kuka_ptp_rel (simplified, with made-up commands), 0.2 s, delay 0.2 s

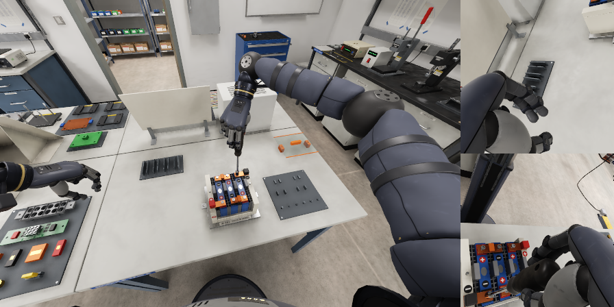R joints 93 17 -90 63 129 -101 -100, 521 -53 303, 0 0 -100, -88 48 0, 26, tips 15 27 124, 24 68 126, 6 68 125, -10 40 63, -21 40 56. L joints 110 104 -112 121 97 -56 -21, 393 401 242, -1 0 -100, -82 57 0, 19, tips 15 -30 124, 24 -64 125, 7 -64 125, -10 -40 66, -22 -39 60. Torso joints 865. Base. Camera 129 -3 675, 67 -4 -74, -5 -100 0

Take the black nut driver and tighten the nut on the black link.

R: PTP_REL {A1 2.51, A2 6.95, A3 -3.31, A4 11.87, A5 -5.01, A6 17.21, A7 23.77}
R: GRIP(11.1)
R: SET_ring({ring_x 0.0, ring_y 0.5, ring_z -1.5})
R: SET_little({little_x -0.1, little_y 0.6, little_z -1.0})
L: PTP_REL {A1 -0.07, A2 0.08, A3 -0.28, A4 -0.56, A5 0.41, A6 0.23, A7 -0.81}
L: GRIP(19.2)
SET_torso({t1 0.8})
